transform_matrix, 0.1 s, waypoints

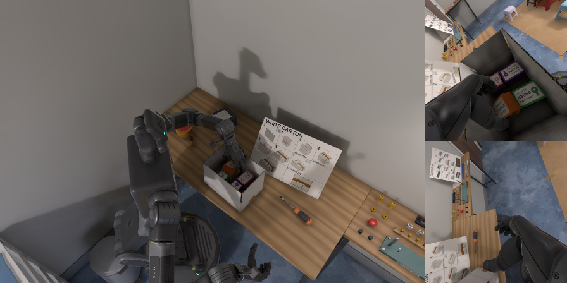R 331 -431 1134, 59 73 -36, 38 -64 -67, 76, tips 15 1 125, 21 92 125, 4 92 125, -12 93 122, -28 93 108. L 366 113 949, -16 12 -98, -56 81 19, 75, tips 15 -2 124, 21 -92 125, 4 -92 125, -12 -92 122, -27 -90 109. Base. Camera 113 -757 2273, 11 61 -78, 97 -22 -3
right matrix: 0.717 0.376 0.587 0.331 -0.261 -0.636 0.726 -0.431 0.647 -0.674 -0.358 1.134; gripper: 0.076; thumb: 0.015 0.001 0.125; index: 0.021 0.092 0.125; middle: 0.004 0.092 0.125; ring: -0.012 0.093 0.122; little: -0.028 0.093 0.108
left matrix: -0.816 -0.556 -0.161 0.366 -0.575 0.808 0.124 0.113 0.061 0.194 -0.979 0.949; gripper: 0.075; thumb: 0.015 -0.002 0.124; index: 0.021 -0.092 0.125; middle: 0.004 -0.092 0.125; ring: -0.012 -0.092 0.122; little: -0.027 -0.090 0.109
base: 0.000 0.000 0.000

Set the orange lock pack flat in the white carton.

right matrix: 0.717 0.375 0.588 0.332 -0.262 -0.636 0.726 -0.432 0.646 -0.675 -0.358 1.133; thumb: 0.015 0.002 0.125; little: -0.028 0.095 0.108
left matrix: -0.813 -0.556 -0.171 0.362 -0.578 0.806 0.127 0.118 0.068 0.202 -0.977 0.949; ring: -0.012 -0.093 0.122; little: -0.028 -0.093 0.108
